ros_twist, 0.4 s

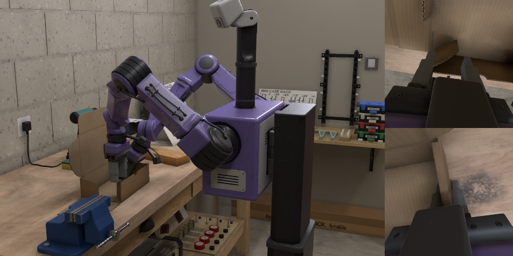R 557 -116 902, 48 1 -88, 7 -100 3, 14. L 477 68 962, 0 -1 -100, 6 -100 1, 49. Base. Camera -398 1443 1487, 39 -90 -22, -92 -40 0

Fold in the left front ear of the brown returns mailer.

right_twist: {linear: {x: 0.000, y: 0.000, z: 0.000}, angular: {x: 0.00, y: 0.00, z: 0.00}}
right_gripper: {position: 0.009}
left_twist: {linear: {x: 0.058, y: 0.217, z: 0.009}, angular: {x: -0.11, y: -0.01, z: 0.00}}
left_gripper: {position: 0.060}
cmd_vel: {linear: {x: 0.000, y: 0.000}, angular: {z: 0.000}}
